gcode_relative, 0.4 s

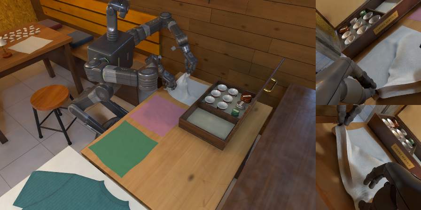R 387 74 21, 0 0 -100, 100 10 0, 34, tips 15 22 124, 24 71 126, 6 71 125, -10 40 66, -22 39 60. L 477 229 69, -3 -7 -100, -91 42 0, 0, tips 14 -39 125, 23 -48 125, 6 -49 126, -10 -43 56, -22 -42 51. Base. Camera 780 -1019 899, -30 68 -67, 92 38 -2

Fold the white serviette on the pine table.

T1 G91 G1 X-0.3 Y0.9 Z-6.9 A0.0 B0.0 C0.0 S34.0
